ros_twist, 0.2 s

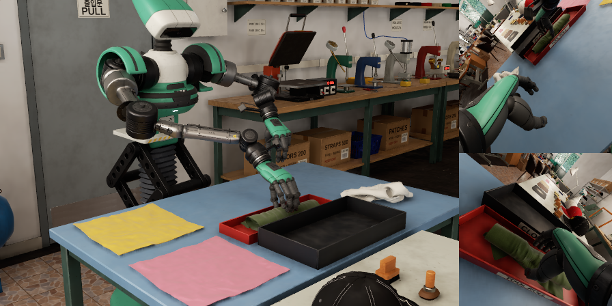R 679 -136 43, 16 -1 -99, 98 -13 16, 54, tips 15 12 125, 21 81 126, 4 82 125, -13 82 122, -28 83 109. L 438 143 100, 1 -1 -100, -92 39 -1, 60, tips 15 -9 124, 24 -84 125, 6 -84 125, -10 -40 66, -21 -39 59. Base. Camera 1519 -1347 555, -64 73 -23, 76 65 -1

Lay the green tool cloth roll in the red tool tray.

right_twist: {linear: {x: -0.001, y: -0.002, z: 0.035}, angular: {x: 0.00, y: 0.00, z: 0.00}}
right_gripper: {position: 0.061}
right_thumb: {thumb_x: 0.000, thumb_y: -0.012, thumb_z: 0.000}
right_index: {index_x: 0.000, index_y: 0.012, index_z: 0.000}
right_middle: {middle_x: 0.000, middle_y: 0.013, middle_z: 0.000}
right_ring: {ring_x: 0.000, ring_y: 0.012, ring_z: 0.000}
right_little: {little_x: 0.000, little_y: 0.019, little_z: 0.000}
left_twist: {linear: {x: 0.000, y: 0.000, z: 0.000}, angular: {x: 0.00, y: 0.00, z: 0.00}}
left_gripper: {position: 0.060}
left_thumb: {thumb_x: 0.000, thumb_y: 0.000, thumb_z: 0.000}
left_index: {index_x: 0.000, index_y: 0.000, index_z: 0.000}
left_middle: {middle_x: 0.000, middle_y: 0.000, middle_z: 0.000}
left_ring: {ring_x: 0.000, ring_y: 0.000, ring_z: 0.000}
left_little: {little_x: 0.000, little_y: 0.000, little_z: 0.000}
cmd_vel: {linear: {x: 0.000, y: 0.000}, angular: {z: 0.00}}
